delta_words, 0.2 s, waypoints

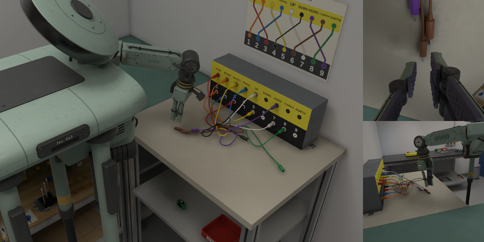R 14 925 1351, -16 99 6, -38 0 -93, 18. Base. Camera 997, 2 58 82, 100 -3 0

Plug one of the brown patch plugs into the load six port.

R left 12 down 47 away 5 tipright 1 close 1 B500500500
